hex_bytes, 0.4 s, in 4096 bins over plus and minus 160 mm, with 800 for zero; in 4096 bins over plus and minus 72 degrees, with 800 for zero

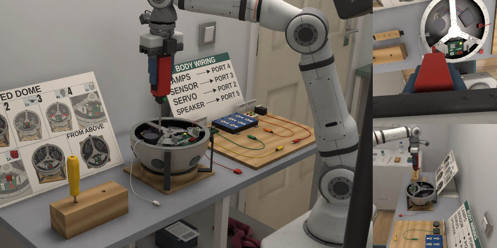R -55 470 1452, -1 100 -1, 77 1 64, 42. Base. Camera 795, 1 38 92, 100 -3 0

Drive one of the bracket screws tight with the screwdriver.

7F983886D800800800B4F800800800
